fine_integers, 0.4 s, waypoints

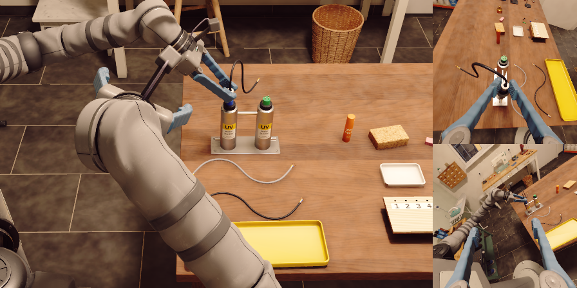R 345 -60 492, 42 76 -50, 70 -62 -36, 124. L 663 206 183, 55 -40 -74, -58 -81 1, 17. Camera 108 -701 1059, 35 62 -70, 87 -49 1
34547,-6042,49156,-21336,-7148,-9558,12400,66286,20573,18312,26021,-8332,10127,1650

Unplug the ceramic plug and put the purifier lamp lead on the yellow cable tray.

34506,-6064,49168,-21335,-7146,-9564,12400,66288,20706,21597,26003,-8337,10269,0
